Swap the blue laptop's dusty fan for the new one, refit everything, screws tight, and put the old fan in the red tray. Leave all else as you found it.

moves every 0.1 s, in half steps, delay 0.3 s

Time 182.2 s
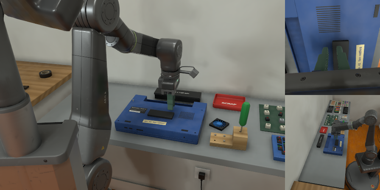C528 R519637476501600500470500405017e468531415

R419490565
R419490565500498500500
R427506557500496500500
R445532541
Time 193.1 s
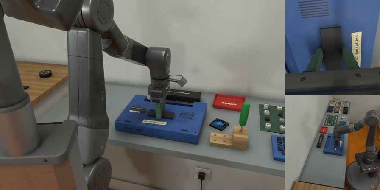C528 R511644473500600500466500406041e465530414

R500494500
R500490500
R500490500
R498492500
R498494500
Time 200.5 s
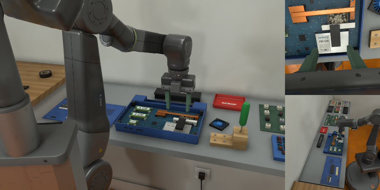C528 R526630459500600500594500466060e465528403

R496530491500500500540
R496530491500500500520
R496530493
R497528495
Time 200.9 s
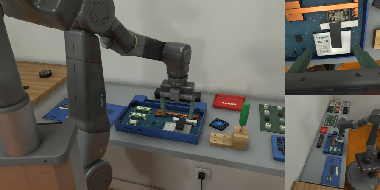C528 R525636457500600500594500466100e466528405

R497530497
R499530498
R498526500
R498520500
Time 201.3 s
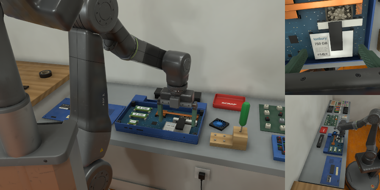C528 R524642455500600500594500466110e468529407

R498518500
R499518498
hold
R498502500
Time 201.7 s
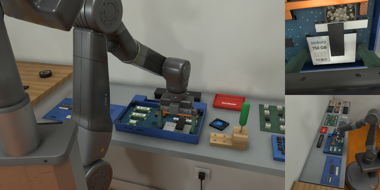C528 R524649455500600500594500466110e470530410

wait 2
R498502500500498500460
R498502500500498500460
R498502500500500500460
hold
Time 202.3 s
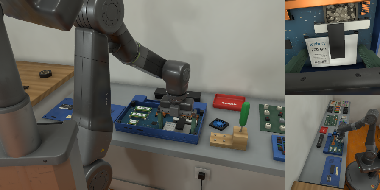C528 R524651455500600500594500466110e471530411

R498502500500500500460
R498502500500500500490
R498502500500500498490
R500502500499500494490
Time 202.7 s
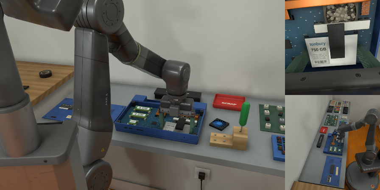C528 R524651455500600500594500466099e471530411

R500502500496500491500
R500502500495500486500
R500502498494500482500
R502500499493500478500
R502502499491500477500
hold
R500508498499500498500
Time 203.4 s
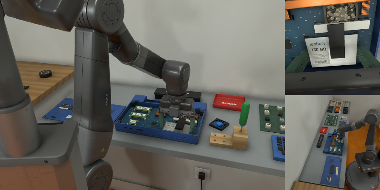C528 R524651455500600500594500466099e471530411

R499502498500500500500
R498498500501500502500
R498496500503500507500
R498494500502500509500
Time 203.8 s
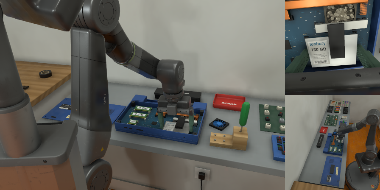C528 R524649455508600497594492466099e469530410

R498494500502500509500
R500496500503500507500
hold
R498498500
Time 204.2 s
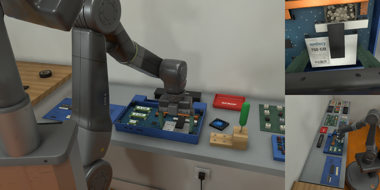C528 R524649455503600499594497466099e470530410

hold
hold
R499480498
R498458500
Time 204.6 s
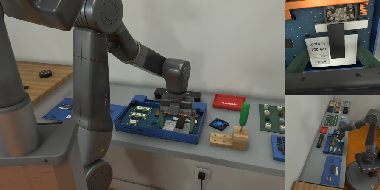C528 R524649455500600500594500466099e470530410

R493432504500504500500
R484418515500508500500
R464438541500518500500
R442468564500530500500
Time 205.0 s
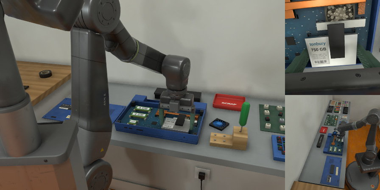C528 R524644455500600500594500466099e469529408

R430488578500536500500
R428494580500538500500
R428500580501538502500
R428500580501538502500
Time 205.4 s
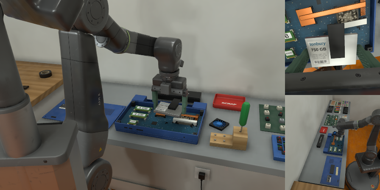C528 R518632462500600500590500456099e463527404

R428500580502538500500
R427500582502538500500
R428500580500538500500
R428500580500538500500
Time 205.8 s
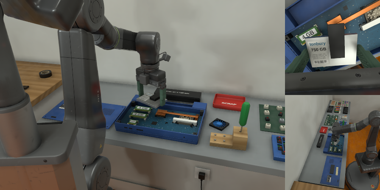C528 R500631481500600499571500429099e460529410

R428500580502538500500
R430500580501538502500
R430500580501538502500
R428500580502538500500
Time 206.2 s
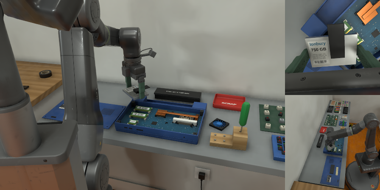C528 R484631499501600499547499412099e457531421

R428498578500538500500
R430498578500538500500
R430498578502538500500
R428498578502538500500
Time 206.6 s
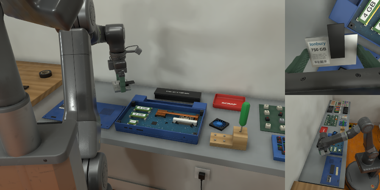C528 R470631515500600499523499403099e452536433

R428500578502538500500
R433506575502536500500
R447534561502530500500
R461566542501520502500
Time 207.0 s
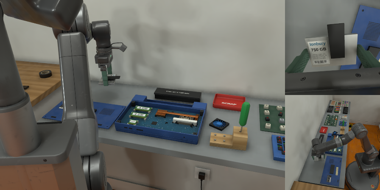C528 R452631535500600499490499401099e446544447

R481584520500510502500
R495584505500504500500
R500568498
R503544497
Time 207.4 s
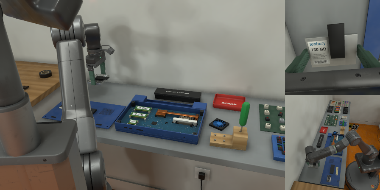C528 R439639548499600500468500405099e439555459

R503520497
hold
hold
R500502498500500500511
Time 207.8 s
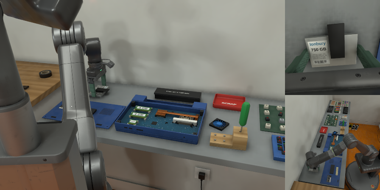C528 R438655549500600500466499406099e438560464

hold
hold
hold
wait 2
R502498500
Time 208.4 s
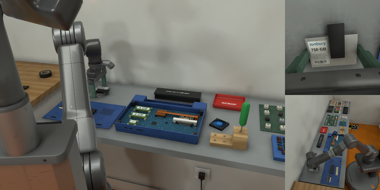C528 R439655549500600500466500406099e438560464

R502482500
R500460498
R499430496
R503412495
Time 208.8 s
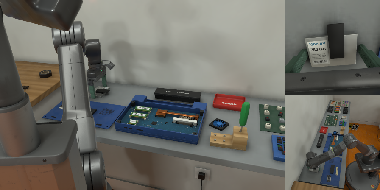C528 R438655549500600500466500406110e438560464

R521410482
R542424463
R560454444
R576482431
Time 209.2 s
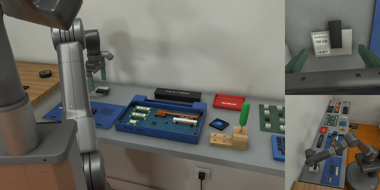C528 R439641549500600500466500406110e439556460

R581496427
R581496427
R580496428
R581496427
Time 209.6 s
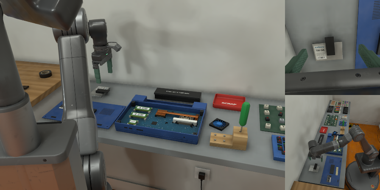C528 R451631538499600500466500406110e445546449

R579496426
R579496426
R580496428
R580496428
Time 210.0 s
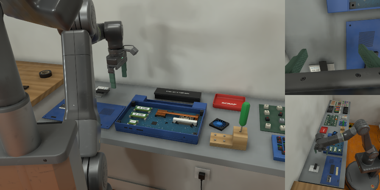C528 R467630524499600500466500406110e453539437

R578496428
R579496426
R579496426
R578498428
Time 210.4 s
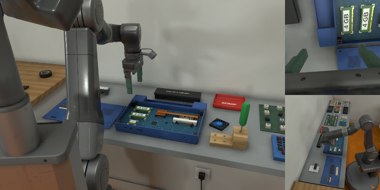C528 R488630507499600500466500406110e459534427

R578496428
R578496428
R578496428
R578498428
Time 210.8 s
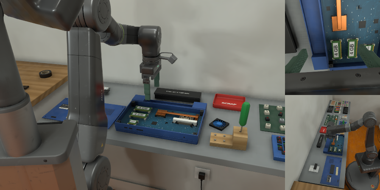C528 R504629493499600500466500406110e464531419

R576496431
R568496438
R550496452
R532498468
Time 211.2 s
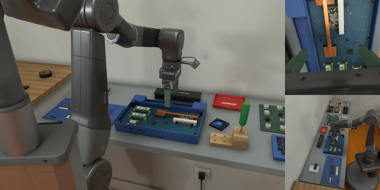C528 R522629477499600500466500406110e469530413

R516498485
hold
R498500500500500498500
hold
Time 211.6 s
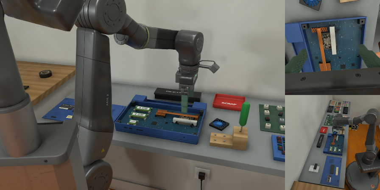C528 R536628465499600500466500406110e473530411

hold
R494508501500500500460
R491516502500500500460
R491520502500500500460
